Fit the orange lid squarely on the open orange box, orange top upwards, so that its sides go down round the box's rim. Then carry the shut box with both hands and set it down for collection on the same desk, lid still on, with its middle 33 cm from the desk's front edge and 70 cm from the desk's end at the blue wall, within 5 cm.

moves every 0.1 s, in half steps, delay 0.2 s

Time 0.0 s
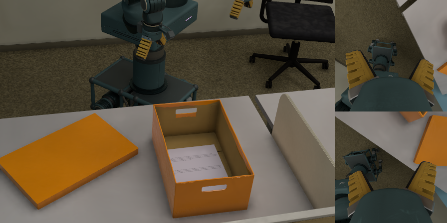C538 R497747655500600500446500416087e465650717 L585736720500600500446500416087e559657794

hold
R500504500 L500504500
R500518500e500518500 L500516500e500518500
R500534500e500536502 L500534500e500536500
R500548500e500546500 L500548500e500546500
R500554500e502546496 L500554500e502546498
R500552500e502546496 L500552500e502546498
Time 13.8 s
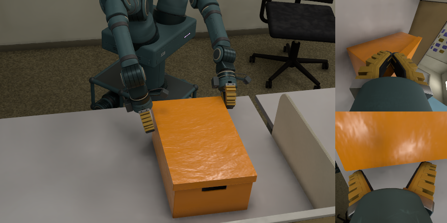C538 R496786603528596506520500402087e462712677 L570784626508554416511416447000e549734746

R510532498505500470500 L498556488478508498517
R514528498506500474500 L494548490480506498500
R522518500504500482500 L488530492486504500500
R524510504 L482516494
R524502506 L478500492
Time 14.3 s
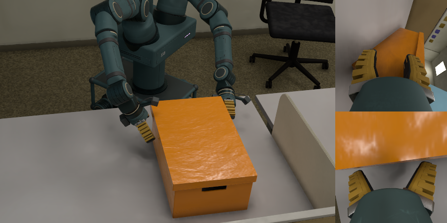C538 R498795602553584511519500402087e455723674 L570800623502537407506407463057e562756749

R522498506 L476496492
R522498504 L476496492
R526500506 L472496490
R526500506 L470496493
hold
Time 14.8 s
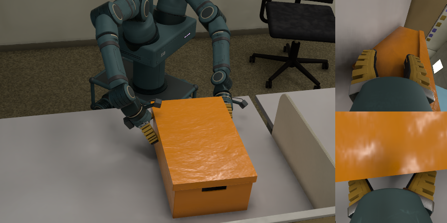C538 R501796602556582511519500402087e455724673 L568802622502534406507406466057e560759748

L470498495498504502500
hold
hold
R524494508 L472488494
R524484508 L470478495
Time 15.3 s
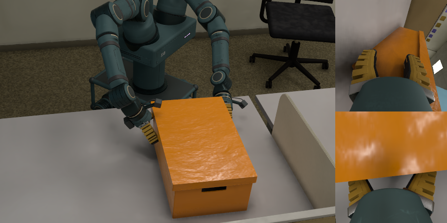C538 R502796602556582511518500402087e455724673 L568802622503534406507406466057e560760748

R516468510 L462462495
R504454510 L450450495498506502500
R482448512500500498500 L428444497
R462450517 L410446498498508502500
R440462519500502498500 L388458498498508502500
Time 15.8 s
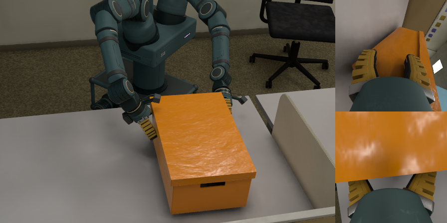C538 R500790602556582511518501402087e455720675 L566795622502534406506406466057e560753748

R428478519500502500500 L376472500498508502500
R418492519500502500500 L368486500498510502500e442464487
R414498520500502500500 L362492500498510502500e436474485
R412502522498504498500 L360494500498510500500
R414504522 L362496502
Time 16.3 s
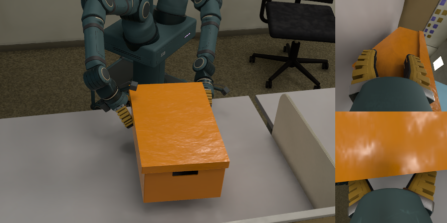C538 R478781605556582509515501401087e445714681 L545787622499534406506406466057e552739747

R414504520500502500500 L360498504498508502500
R412502518500502500500 L358496504500510502500
R412502518500502500500 L360496502500510502500
R416504517500502498500 L362496504498510502500
R420510517498502498500 L366500504498510500500
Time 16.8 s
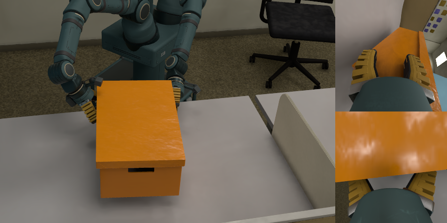C538 R449781609557582506509501400087e434714686 L516787623495534406504406465057e536735744

R424516515 L370504504498510500500
R436526513498500500500 L382518504
R452540509 L398532504498508502500
R470550507500498500500 L416540503
R488552502 L434540503498506500500
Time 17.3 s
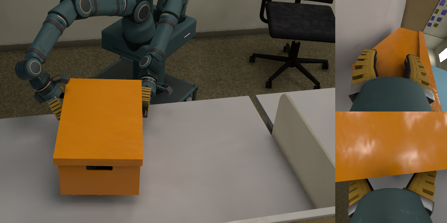C538 R422783613557582503505500400087e425722688 L490789623491534407503406465057e518738743

R506546500 L452534503
R518540500 L464528501
R524530500 L470520501
R526522498 L472510502
L472502502
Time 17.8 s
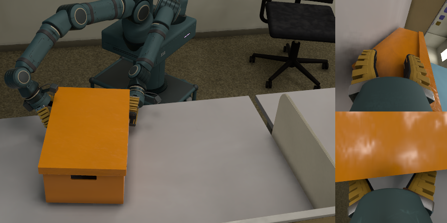C538 R413794614557582502503501400087e422732687 L481801624490534407503406465057e512749742

R528510498500496498500
hold
hold
R524508498 L478498502
R518506498 L484498502500504502508
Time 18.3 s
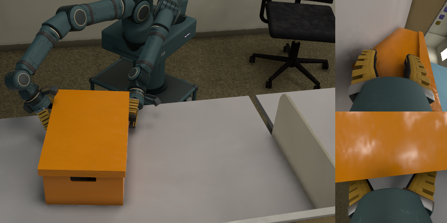C538 R413796615557582502503500400087e421733687 L481802624490534406502406466057e512751742

R506506498 L496498502
R494502500 L508498504500502502515
R482494512 L518494516
R472484528 L527486530500500500506
R473470546 L521474550
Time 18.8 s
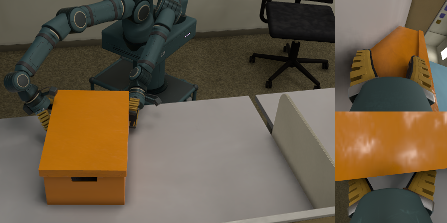C538 R412796614558581503505500400087e421736686 L481802624488534407502406466073e514750742

R473462558e477434546 L513470566500500500505
R475458564 L509466574
R479460562 L507468572
R487470546 L507478552
R489482530 L505486534
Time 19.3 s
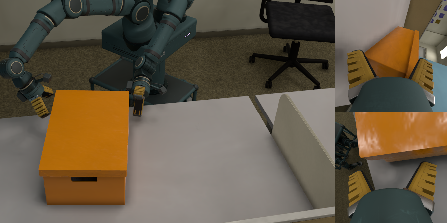C538 R405789627557582503505500400087e416722695 L486795638488533407502406466085e527731744

R492492514 L502494516
L500498506
R500500500
hold
hold
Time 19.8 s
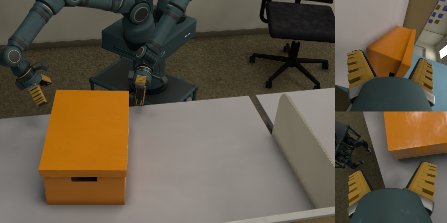C538 R403784634557582503505500400087e416715701 L487792647488534407502406466085e531723747

hold
hold
hold
hold
hold
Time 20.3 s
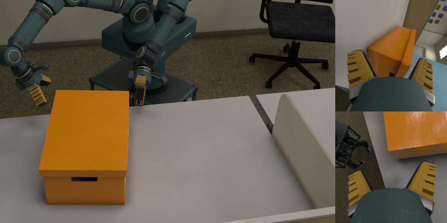C538 R403784634557582503505500400087e416715701 L487792646488534407502406466085e531723747

hold
hold
hold
hold
hold
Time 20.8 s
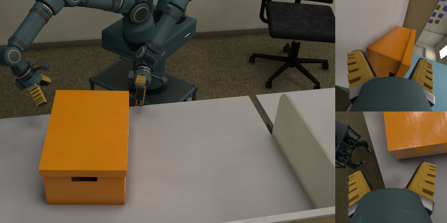C538 R403784634557582503505500400087e416715701 L487792646488534407502406466085e531723747

done
